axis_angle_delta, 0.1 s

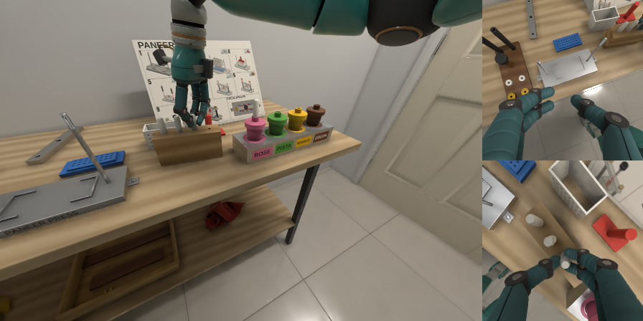R 568 -107 107, 11 11 -99, 69 -72 0, 3, tips 0 -10 144, 12 10 146, -12 9 145. L 437 250 233, 37 -16 -91, -40 -92 -1, 24, tips 0 21 145, 12 -20 147, -12 -20 146. Base. Head -27 36. Camera 186 -40 255, 72 -37 -59, -46 -89 0

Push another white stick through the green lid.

right position: 0.0 0.0 0.2; gripper: 0.0; thumb: 0.0 0.7 -0.3; index: 0.0 -0.7 -0.2; middle: 0.0 -0.5 -0.2
left gripper: 2.4; thumb: 0.0 -0.1 0.0; index: 0.0 0.0 0.0; middle: 0.0 0.0 0.0
base: 0.0 0.0 0.0
